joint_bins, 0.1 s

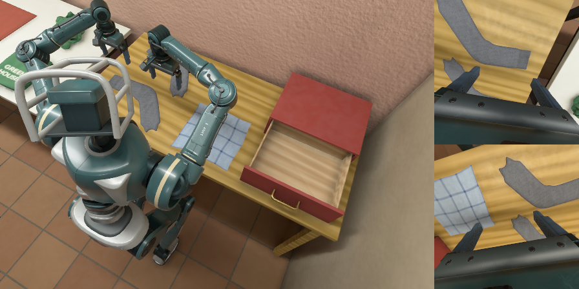R joints 115 5 -89 81 -66 97 -103, 413 51 1008, 0 0 -100, 0 100 0, 110. L joints 106 61 -83 98 103 -110 40, 439 324 988, -1 -2 -100, -1 100 -2, 110. Torso joints 266. Base. Camera -178 -437 1801, 47 19 -86, 46 -89 6

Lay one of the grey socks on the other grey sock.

127 127 127 126 127 127 131 255 127 126 127 123 126 129 125 255 128 128 128 128
